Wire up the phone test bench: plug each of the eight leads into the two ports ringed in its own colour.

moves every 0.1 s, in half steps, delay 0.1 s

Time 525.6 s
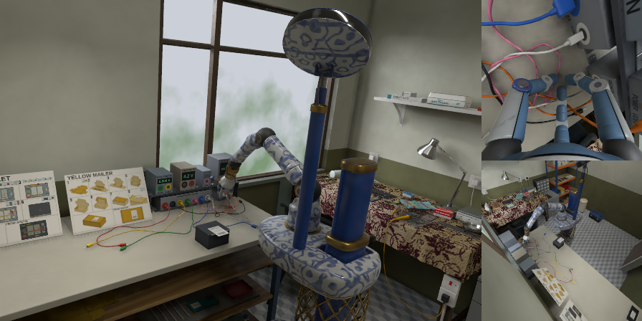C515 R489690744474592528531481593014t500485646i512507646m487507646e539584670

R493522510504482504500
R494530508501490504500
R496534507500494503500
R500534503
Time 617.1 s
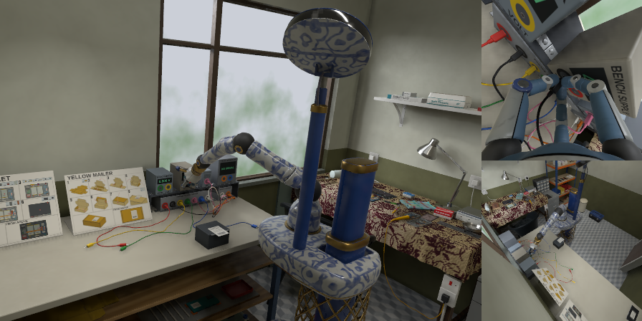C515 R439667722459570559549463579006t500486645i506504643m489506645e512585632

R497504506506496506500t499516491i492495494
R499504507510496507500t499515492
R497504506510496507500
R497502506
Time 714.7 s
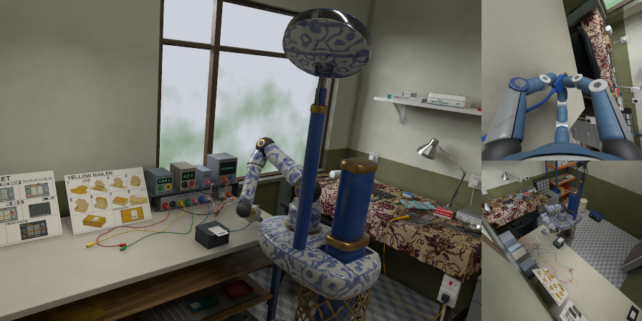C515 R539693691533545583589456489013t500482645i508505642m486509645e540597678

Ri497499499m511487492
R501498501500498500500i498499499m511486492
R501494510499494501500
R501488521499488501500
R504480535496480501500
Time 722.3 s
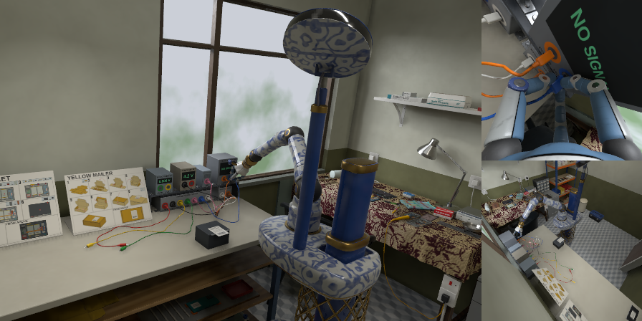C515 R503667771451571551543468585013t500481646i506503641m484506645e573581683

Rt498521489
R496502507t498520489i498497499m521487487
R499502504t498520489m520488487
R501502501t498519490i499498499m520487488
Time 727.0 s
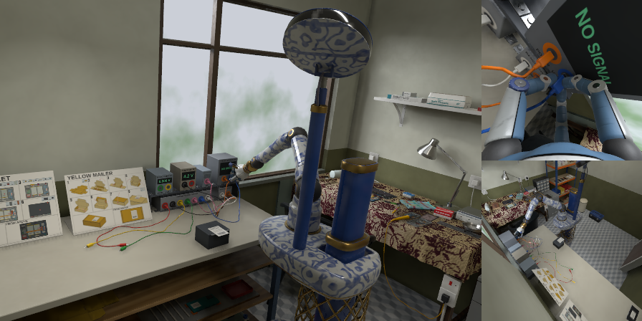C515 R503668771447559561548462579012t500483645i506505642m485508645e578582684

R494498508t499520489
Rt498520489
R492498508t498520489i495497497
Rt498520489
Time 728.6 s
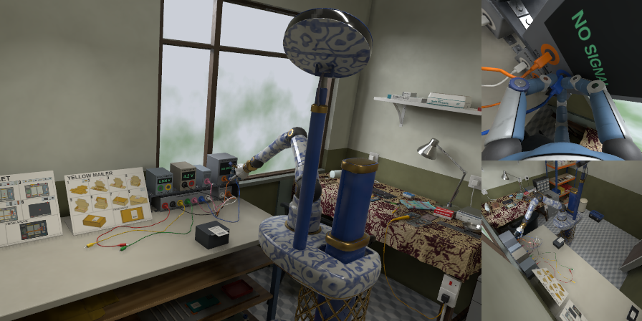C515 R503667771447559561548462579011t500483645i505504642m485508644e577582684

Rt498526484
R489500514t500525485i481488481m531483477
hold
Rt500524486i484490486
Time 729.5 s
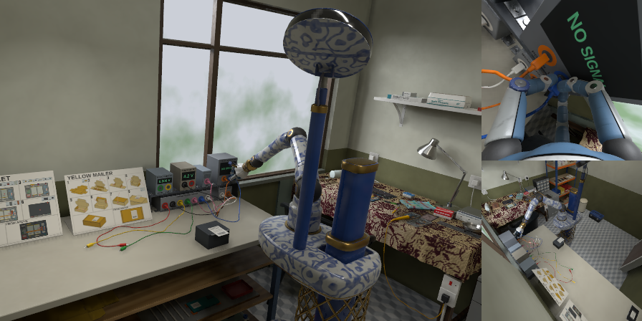C515 R502667772447559561548462579006t500484644i500500636m486510645e577582684

hold
hold
R493504504t500523487i493497498m527479478
R496504501t500516492i496498499m520485486
Rt500506497i499499499m507494496
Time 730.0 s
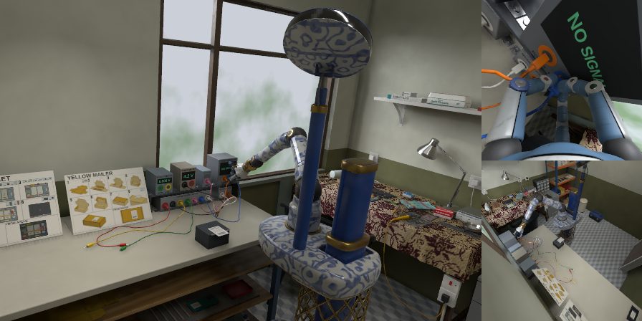C515 R502667772447559561548462579007t500484645i500501637m486510645e577582684

Rt500500499i499499499m500499500
R496504504t500499500i500500499m499500500
R501502499501500501500t500499500i502500500
R521504473504502504500t500499500m499500500
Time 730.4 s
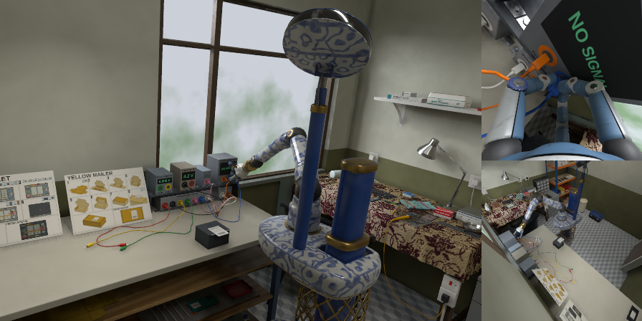C515 R502667772447559561548462579010t500482645i500501636m484511645e577582684

R541504450508502506500t500496501i513506510m497500501
R531506463513502507500i510505510
R507508490514504508500
R494512503513504507500t500498501i500500502
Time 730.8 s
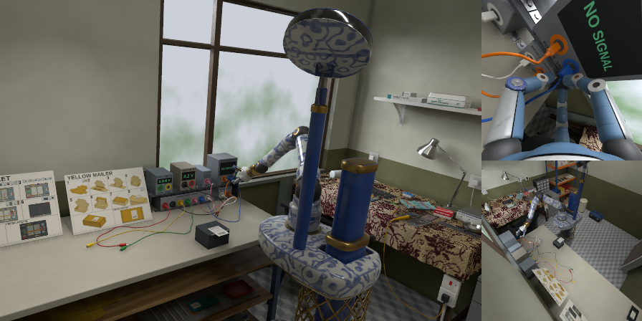C515 R508668765446553566551459575019t500479646i509505644m482511646e584580683

R497510500511502506500t500502500i497499499m503498499
R501506499t500509497i490494494m511493495
Rt500504500i498499500m503498500
R500502500t500502501m501499502
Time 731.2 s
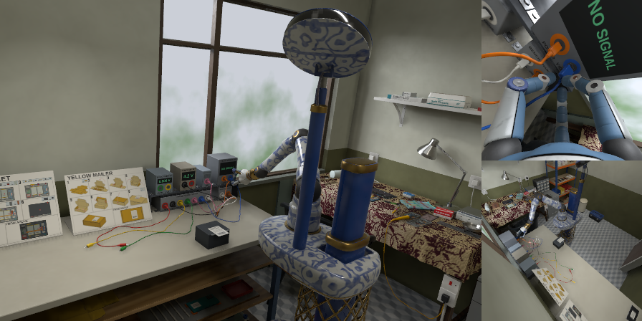C515 R507670766445546570554455571014t500481645i507504645m485509645e584584685

Rt500501502m499500503
R499500501t500503501m502498501
R499496501t500505500m504497500
R500494503t500505500m505497500
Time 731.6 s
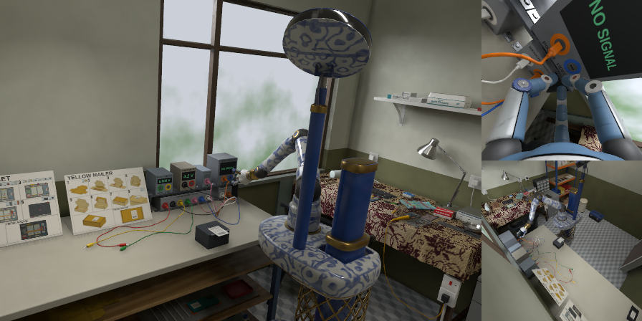C515 R507670766445546570554455571011t500484647i507504646m487508647e584584685

R499492504m503499499
R496492504t500506497i492496496m509495495
R496494504t500502500i501501501m501499500
R496496507t500504499i496498498m505497498
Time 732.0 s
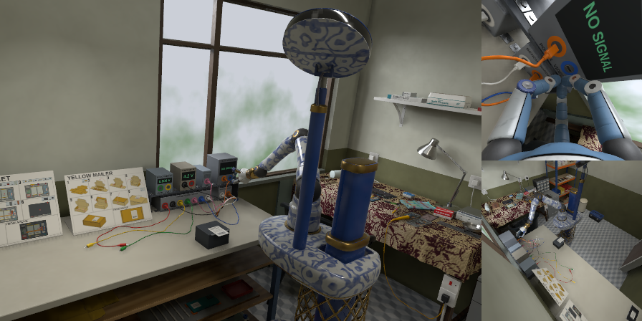C515 R506669767445546570554455571002t500490646i506504646m492504645e584583685

R494498508t500503498i496498497
R492500508t500500501i502501501m499501501
R493500507t500499501m499501501
R494500506
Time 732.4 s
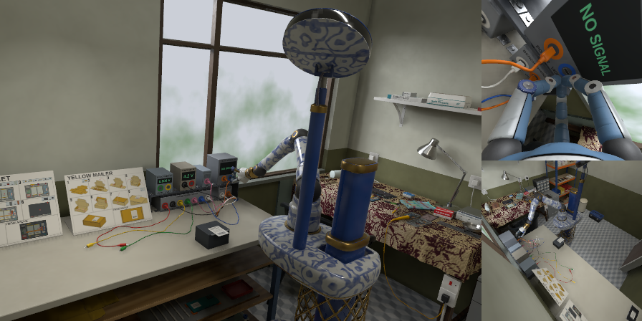C515 R505668769445546570554455571002t500491646i507504646m492504646e583584685

R496500504
R496500504
R499500504
hold
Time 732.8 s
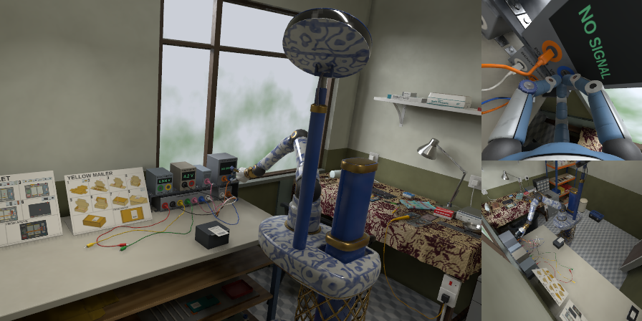C515 R504668770445546570554455571003t500490647i508505647m492504646e582585685

hold
hold
R511500491
R523500483
R530498479
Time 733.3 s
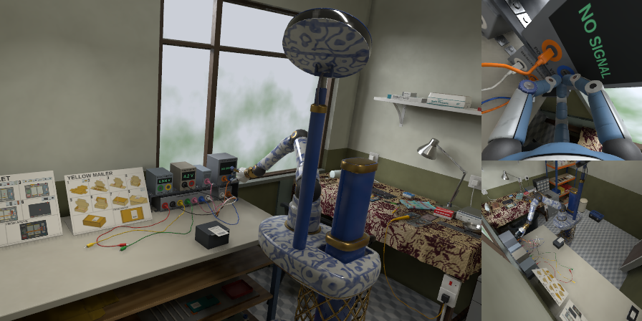C515 R505668769445546570554455571003t500490647i508505647m492504646e583584685

R531498477499502499500t500497500i502501500m498502500
R532502473496502496500t500492500i507504500m493505500
R531508469490504493500t500487500i512507500m488507500
R525512463483506489500t500488500i511507500m488507500
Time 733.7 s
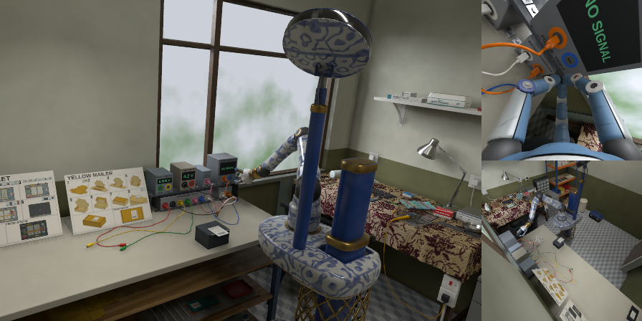C515 R512669764447547570554456571008t500487647i510506647m490506646e587581683

R520514458477508483500
R521516456475510480500m496502500
R523516455473510482500i502501500
R520518455473512482500
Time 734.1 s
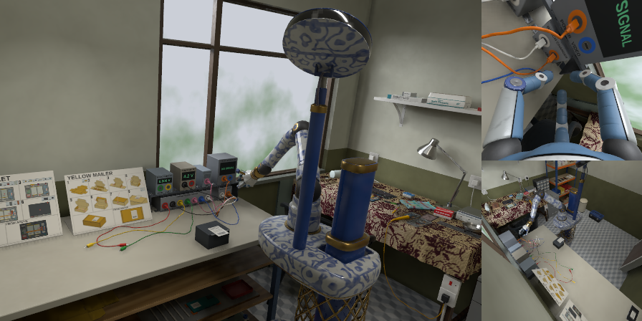C515 R516672756454560566554460574032t500476647i520512647m479512646e581572677

R517520455470512482500
R507524456472514483500
R499528462477514486500
R489528466480514489500
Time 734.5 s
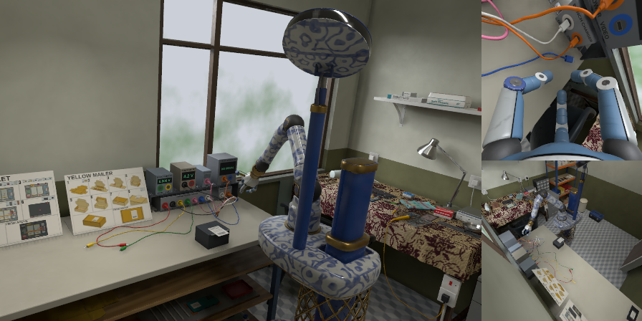C515 R521678745470579553556470577034t500475647i522513647m478512646e567565669

R486530466480514489500
R484530467482514490500
R483530469483514492500
R487524476487512493500
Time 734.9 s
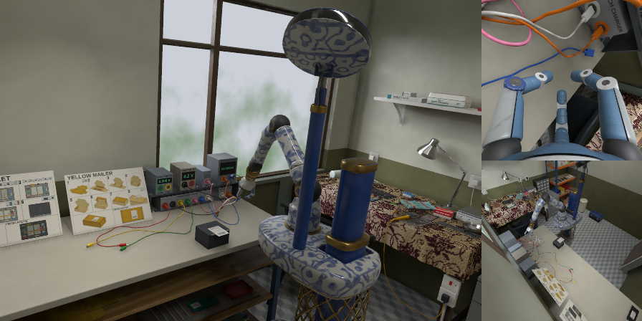C515 R519683738479587545561476575034t500475647i522513647m478512646e550567663

R490516484492508494500
hold
R500502497
hold
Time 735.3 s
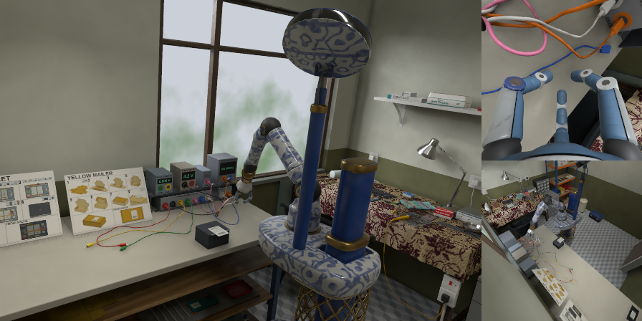C515 R516688734486591539566479572034t500475647i522513647m478512646e541570659

hold
hold
R494508503500496500500t500505500i496497500m504498500
R489516503501492501500m509495500
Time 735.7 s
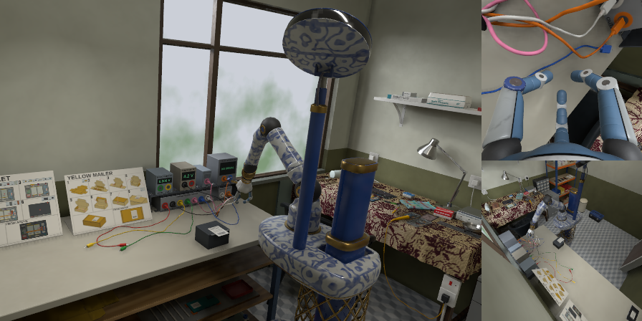C515 R516689733486591539565479573034t500475647i522513647m479512646e541570659

R486522503501490501500t500505500i495497500m504498500
R486524503501488501500t500505500i495497500m504497500
R484524501501488501500t500505500i495498500m503498500
R486524503503488503500t500502499i497498499m503498499
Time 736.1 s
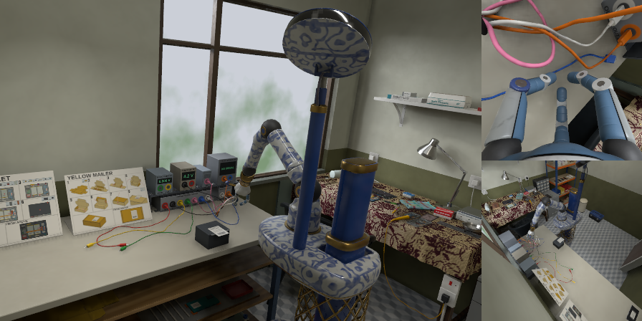C515 R513693734483591538560479577020t500482647i516509647m485509647e542572663

R490522501501492501500t500506497i492495496m509495496
R494518503501496501500t500502499i497498499m502499499
R497518500t500506498i493496497m506497497
R500516500500498500500t500508497i490495495m509495495
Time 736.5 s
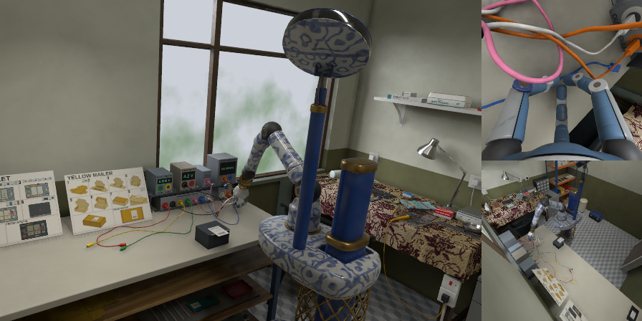C515 R511698735480590538556478580008t500487645i510506645m490506644e544576667

R500514500t500497502i503502502m497502502
R500514500
R500510500
hold
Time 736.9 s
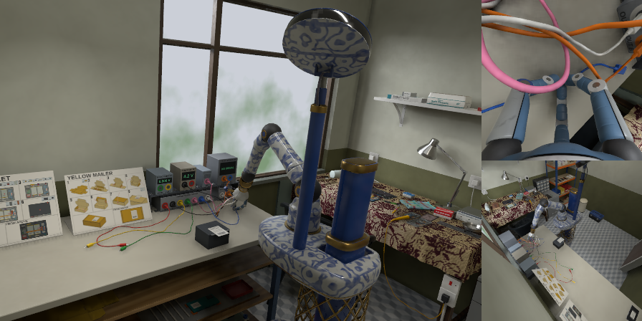C515 R511701735480590538555478581009t500487646i511506646m489506646e544578669

hold
Rt500503501i496498500m503498501
R500502500
Rt500503501i496498500
Rt500504501i496497500m504497500
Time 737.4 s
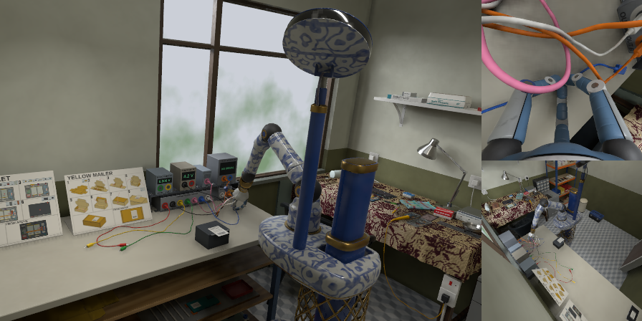C515 R511701734480590538555478581005t500490646i509505647m491506647e544578669

Rt500504500i496498500m504497500
Rt500504500i495497500m504497500
Rt500505500i494497500m505496500
Rt500506500i493496499m506496499
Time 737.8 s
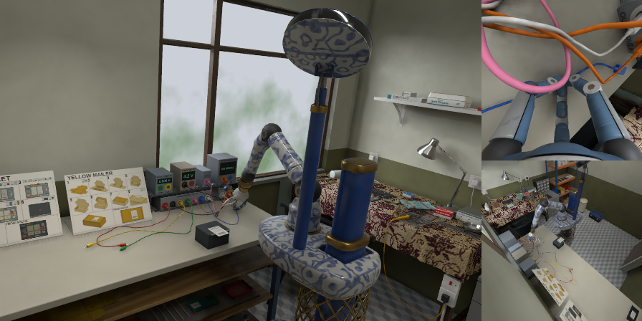C515 R511701734479590538555478581000t500493647i507504648m493505647e544578669

Ri494496498
R500504503t500514492i482489488m517490489
Rt500524485i470482476m529483477
Rt500530478i463478465m536478466
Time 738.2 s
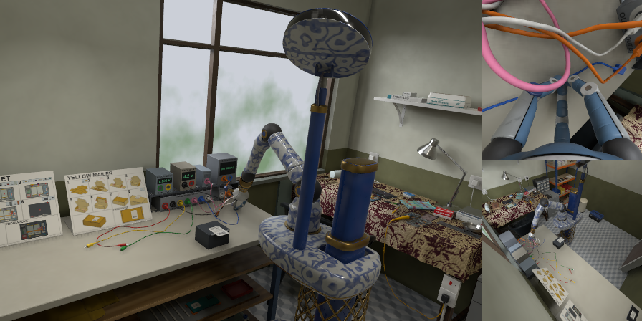C515 R511701734480590538555478581000t500495648i506504649m495504649e544578669

hold
hold
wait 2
R506502497500498500500
R517502491500494500500
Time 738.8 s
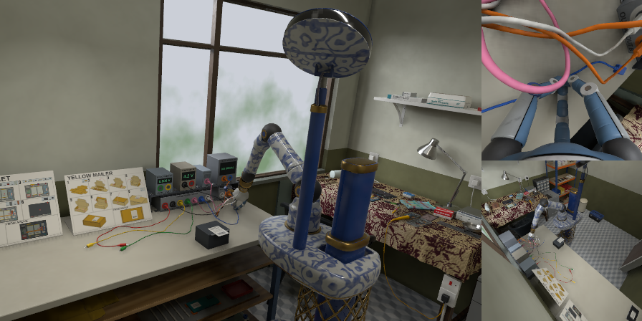C515 R511701735480590538555478581000t500496648i506504649m496504648e544578669

R530500487500492500500m534478467
R535500484500490500500
R534500483500488500500
R534498483499488501500
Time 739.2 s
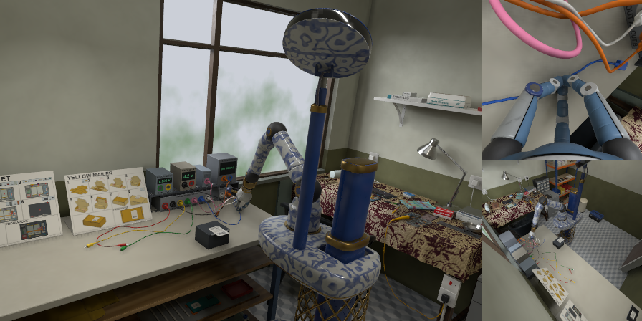C515 R516701732478590538551478583000t500496648i506504649m496505648e551576672

R533498484499488501500
R533498482500488500500t500526482i466480470m532480471
R530498479500488500500t500524484i469481473m529481474
R530498473499488501500t500526482i466480470m532479471
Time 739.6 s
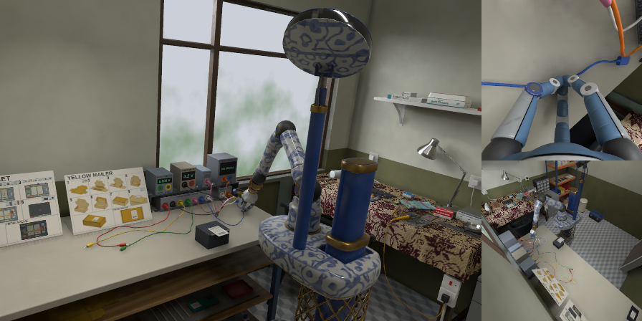C515 R523701729474590536543478587000t500496648i506504649m496505648e562574675

R531500469499486501500t500529480i464478466m534478467
R531500466500486500500
R530500465499486499500
R528498463497486500500
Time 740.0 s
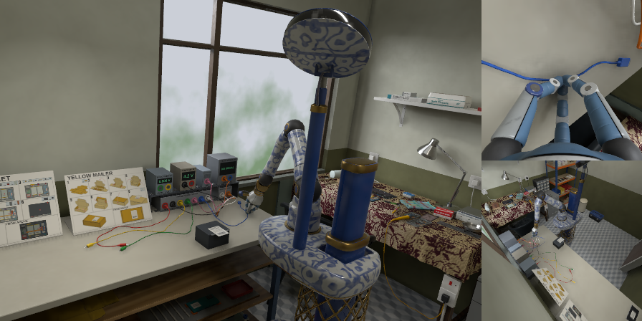C515 R529701722471590533534478591000t500496648i506504649m496505648e573572676

R528498463499486501500
R528500463500486500500
R527500465500488500500
R527500465499486501500
